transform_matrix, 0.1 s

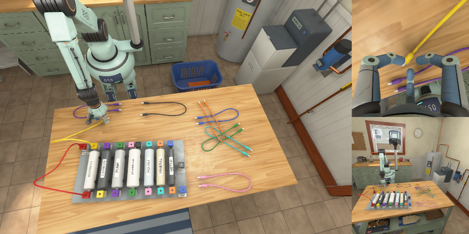R 398 -47 35, 6 -9 -99, -81 -58 1, 27, tips 0 -21 133, 18 11 133, -18 11 133. Base. Camera 884 261 937, -42 12 -90, 18 98 4
matrix: 0.580 -0.813 0.055 0.398 -0.808 -0.582 -0.089 -0.047 0.104 0.007 -0.995 0.035; gripper: 0.027; thumb: 0.000 -0.021 0.133; index: 0.018 0.011 0.133; middle: -0.018 0.011 0.133
base: 0.000 0.000 0.000

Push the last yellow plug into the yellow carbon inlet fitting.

matrix: 0.579 -0.814 0.054 0.398 -0.808 -0.581 -0.093 -0.050 0.107 0.010 -0.994 0.025; gripper: 0.026; index: 0.019 0.011 0.133; middle: -0.019 0.011 0.133
